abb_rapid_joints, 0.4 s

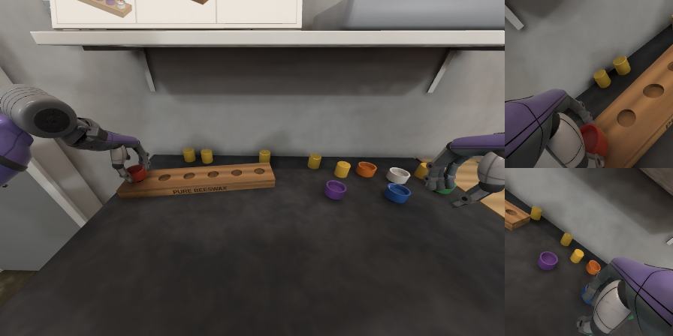R joints 89 95 -28 128 -95 76 -143, 446 -346 127, 0 0 -100, 100 0 0, 25, tips 15 27 124, 21 67 125, 4 67 126, -12 67 122. L joints 108 65 -55 100 69 -74 26, 602 324 57, 0 0 -100, -100 9 0, 42, tips 16 -17 124, 25 -73 125, 6 -75 125, -10 -43 56. Torso joints 237. Base. Head 0 35. Camera 223 0 335, 82 0 -57, 0 -100 0
T_ROB_R: MoveAbsJ [88.8,95.2,-28.0,128.0,-94.7,75.8,-143.3], vmax, fine, tool0;
T_ROB_R: g_MoveTo 25.3;
T_ROB_R: Set_thumb [14.9,26.5,124.3];
T_ROB_R: Set_index [21.1,66.7,125.1];
T_ROB_R: Set_middle [4.2,67.0,125.6];
T_ROB_R: Set_ring [-12.4,67.2,121.7];
T_ROB_L: MoveAbsJ [107.8,65.1,-55.3,99.7,68.6,-74.3,25.6], vmax, fine, tool0;
T_ROB_L: g_MoveTo 41.5;
T_ROB_L: Set_thumb [15.5,-17.0,124.4];
T_ROB_L: Set_index [24.5,-72.5,125.4];
T_ROB_L: Set_middle [6.5,-74.6,125.2];
T_ROB_L: Set_ring [-10.0,-42.8,55.8];
Set_torso [237.0];
Set_base [0.0,0.0,0.0];
Set_head [0.1,35.0];

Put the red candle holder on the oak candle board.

T_ROB_R: Set_thumb [14.9,26.0,124.5];
T_ROB_R: Set_index [21.1,66.6,125.0];
T_ROB_R: Set_middle [4.2,67.1,125.7];
T_ROB_R: Set_ring [-12.4,67.2,121.9];
T_ROB_L: MoveAbsJ [106.9,65.3,-55.5,99.9,68.1,-73.3,25.8], vmax, fine, tool0;
T_ROB_L: g_MoveTo 27.0;
T_ROB_L: Set_thumb [18.4,-52.0,113.8];
T_ROB_L: Set_index [22.0,-53.9,120.4];
T_ROB_L: Set_middle [5.9,-55.6,119.1];
T_ROB_L: Set_ring [-10.0,-42.4,56.0];
Set_base [0.0,-0.2,0.0];
